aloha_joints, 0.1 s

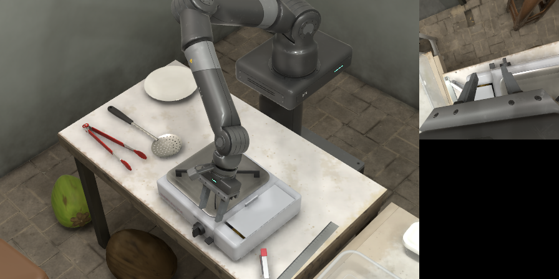R joints -74 -59 -119 98 -84 55 -99, 292 -632 157, -1 -38 -92, -100 3 0, 53. Camera 1117 -1360 1515, -53 47 -70, 70 71 -5
[-1.293, -1.031, -2.080, 1.704, -1.469, 0.954, -1.731, 0.48]

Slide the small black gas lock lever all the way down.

[-1.305, -0.937, -2.120, 1.828, -1.674, 0.903, -1.492, 0.81]
